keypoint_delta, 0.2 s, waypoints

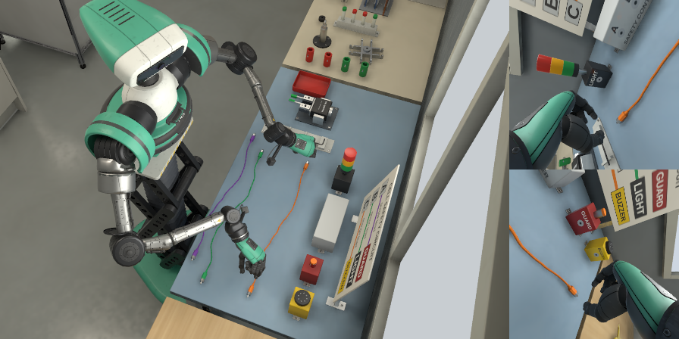R 12 1594 685, -19 86 -48, 93 0 -38, 19, tips 15 23 125, 15 71 126, 6 43 74, -10 40 66, -21 39 60. L 227 1593 1180, 21 85 48, -92 1 39, 14, tips 15 -26 123, 16 -65 124, 6 -44 73, -10 -40 65, -21 -39 59. Base. Camera 1681, 1 82 57, 100 -2 0

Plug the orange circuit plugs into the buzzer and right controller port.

R500499500496501501504501498t500500500i500500500m500500500r500501500l500501500 L500500500496501502504501498t499503501i499494501m500500501r500500501l500500501 B500500500
